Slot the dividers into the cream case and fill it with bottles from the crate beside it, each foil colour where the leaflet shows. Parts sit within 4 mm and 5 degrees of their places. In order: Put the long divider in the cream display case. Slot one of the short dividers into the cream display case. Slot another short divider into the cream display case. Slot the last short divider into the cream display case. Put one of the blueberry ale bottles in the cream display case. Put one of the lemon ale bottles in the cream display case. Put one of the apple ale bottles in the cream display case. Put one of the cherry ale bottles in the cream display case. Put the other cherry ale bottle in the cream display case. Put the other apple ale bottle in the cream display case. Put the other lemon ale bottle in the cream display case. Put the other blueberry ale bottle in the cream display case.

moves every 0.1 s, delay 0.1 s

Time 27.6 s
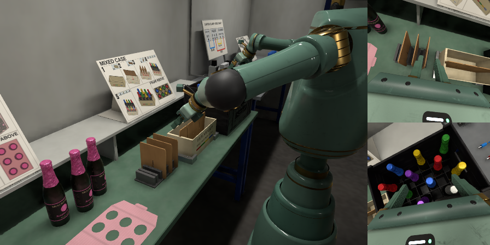C524 R572576600456578544571500571110e666543593 L494602466443576533550499587029e526539379

hold
hold
hold
L497509502
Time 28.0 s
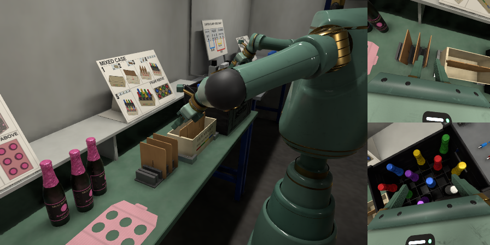C524 R572576600456578544571500571110e666543593 L495602466444576532549500587029e526539379

L494518504
L491526505
L489531506
L489533506
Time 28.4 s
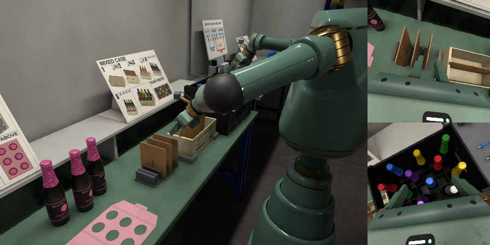C524 R572576600456578544571500571110e666543593 L491611468444576532549500587029e525543382

L490532506501500500500
L492526505
L494517503
L498509501
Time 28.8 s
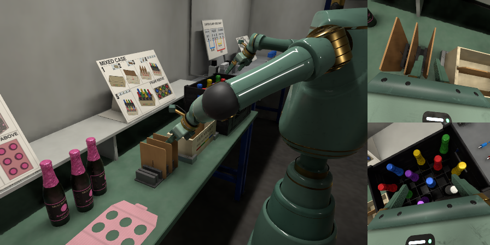C524 R572576600456578544571500571110e666543593 L487623470444576532549499587029e525549388

L500502501
hold
L500499500500500500472
hold
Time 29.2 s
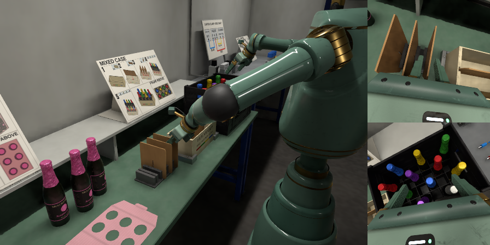C524 R572576600456578544571500571110e666543593 L487625471444576532549499587026e525550389

hold
hold
L500498500
L500490500
L500481500
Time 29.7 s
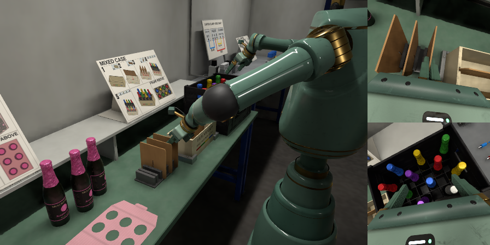C524 R572576600456578544571500571110e666543593 L487625471444576532549499587003e525550389

L501470500
L501461500
L500453500
L500449500
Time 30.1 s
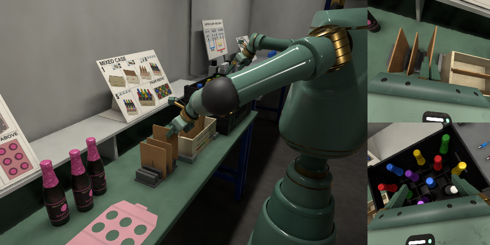C524 R572576600456578544571500571110e666543593 L487613471444576533549499587003e524544386

L501448502
L503451506
L512465520
L523480535e487493533
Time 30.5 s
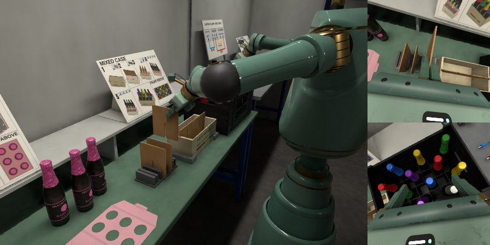C524 R572576600456578544571500571110e666543593 L487591472444576533549499587003e523535383

L528491543
L529497545
L529500544
L529499543
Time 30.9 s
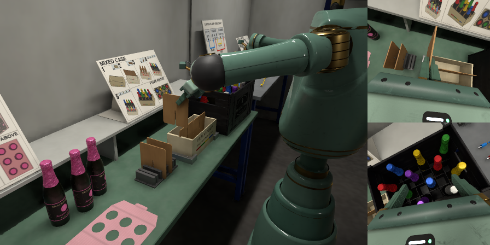C524 R572576600456578544571500571110e666543593 L497586486444576532549500587003e518534400

L530499544
L530499544
L529500544
L529500543
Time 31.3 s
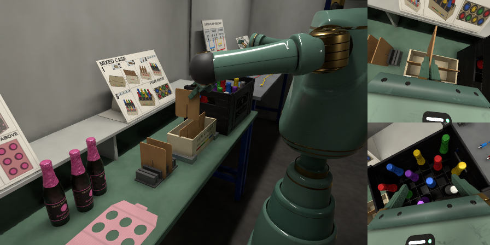C524 R572576600456578544571500571110e666543592 L511586508444576532549500587003e518536423

L527502539
L523504533
L516507523
L509508513
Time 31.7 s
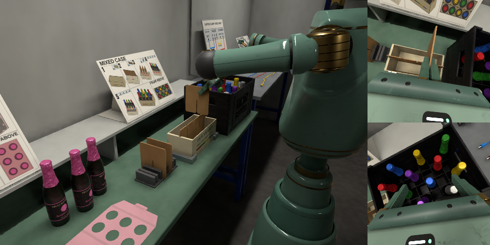C524 R572576600456578544571500571110e666543593 L523587525444576532549500587003e523538442

L504506505
hold
hold
hold
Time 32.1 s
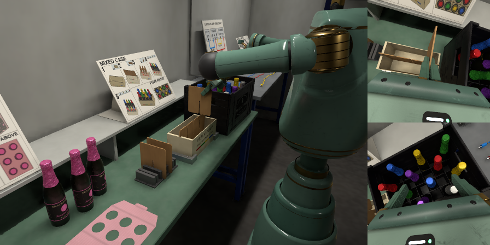C524 R572576600456578544571500571110e666543593 L525589529444576532549499587003e525540446

L501504499499500500504
L502510499
L502513500
L501516500
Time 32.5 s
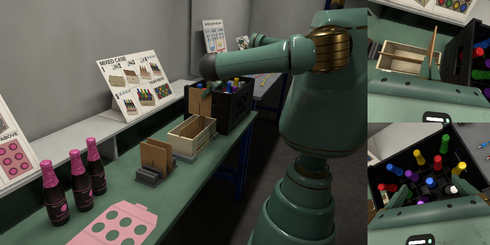C524 R572576600456578544571500571110e666543593 L525592528444577531549500587003e526541446

L500523499
L500529499
L501534499
L501536500
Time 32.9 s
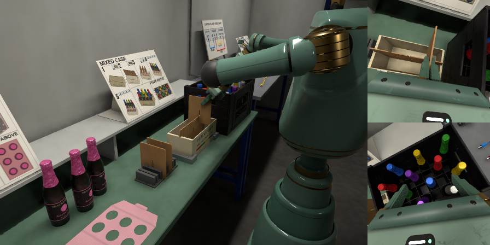C524 R572576600456578544571500571110e666543593 L525602528444577531549500587003e528546446

L501536500
L501534499
L501529499
L500524499
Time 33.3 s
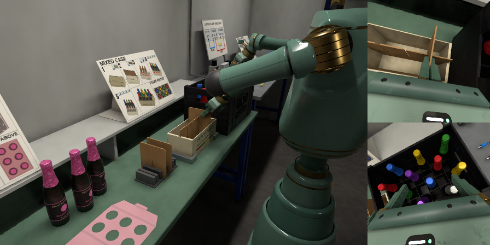C524 R572576600456578544571500571110e666543593 L525619529444576531549500587003e531554447

L500517500
L501512500
hold
hold
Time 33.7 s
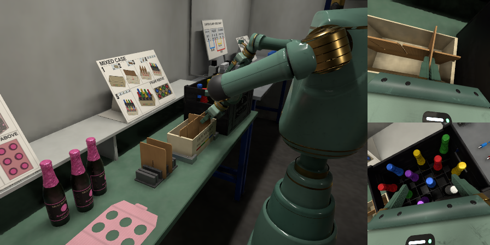C524 R572576600456578544571500571110e666543593 L526626529444577531549500587003e534558448

L500500499
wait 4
L500501499
hold
hold
L500501499500500500526
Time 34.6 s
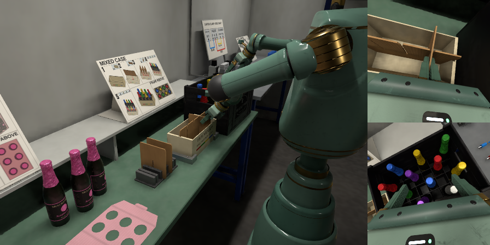C524 R572576600456578544571500571110e666543593 L526626528444576532549500587003e534558447

hold
hold
hold
L500494500
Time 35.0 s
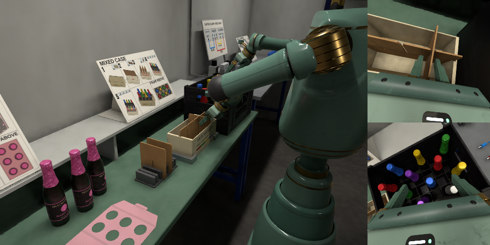C524 R572576600456578544571500571110e666543593 L525627528444576532549500587029e534559447

L500486500
L499476498e492486498
L498465495
L492466484
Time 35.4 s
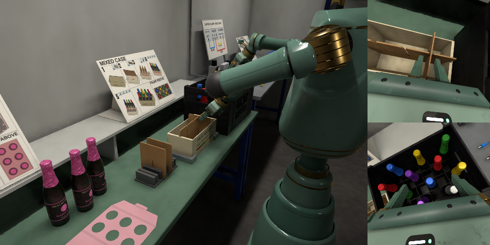C524 R572576600456578544571500571110e666543592 L525619528444576532549500587029e532556446

L484478468
L478491457
L476497454
L477500453
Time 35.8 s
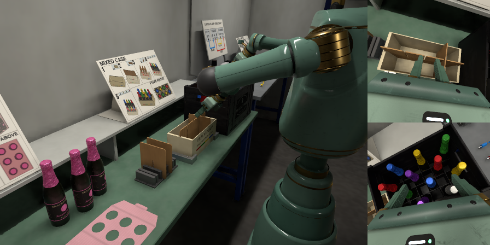C524 R572576600456578544571500571110e666543592 L518611514444576532549500587029e524549434

L477500453
L477500454
L477500454
L477500454
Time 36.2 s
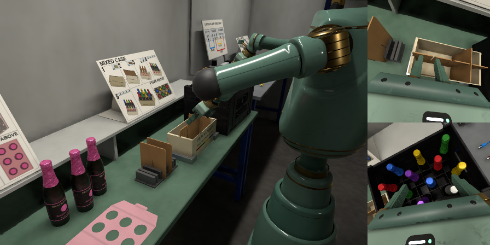C524 R572576600456578544571500571110e666543592 L508610494444576532549500587029e520546413

L477500454e503486456
L478500454
L478500454
L479500457
